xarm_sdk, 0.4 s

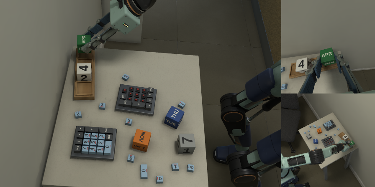R 693 -72 76, 69 7 -72, 11 -99 1, 39. Camera 564 632 800, -4 -58 -81, -100 -3 6
arm.set_servo_cartesian([693.1, -71.9, 76.1, 179.1, -44.2, 6.8])
arm.set_gripper_position(239)

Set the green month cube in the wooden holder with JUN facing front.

arm.set_servo_cartesian([693.4, -72.0, 74.3, 180.3, -44.9, 5.2])
arm.set_gripper_position(185)
